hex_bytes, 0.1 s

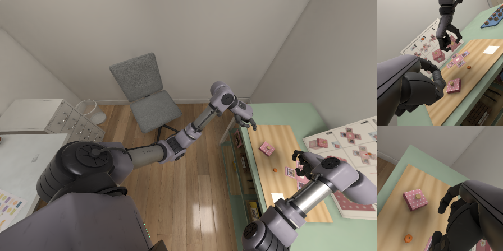R 500 603 134, 0 100 0, 28 0 96, 18, tips 15 23 109, 23 69 110, 5 43 75, -11 40 66, -27 37 59. L 265 547 320, 22 97 -9, -91 24 34, 0, tips 32 -78 94, 26 -110 122, 5 -40 64, -11 -37 59, -27 -36 54. Base. Camera 760, 0 87 50, 100 0 0

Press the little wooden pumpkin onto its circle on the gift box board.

8017FB884800800800CFB80080080080080080080080080080080080080080080080382087D800800800FFF800800800800800800800800800800800800800800800800800800
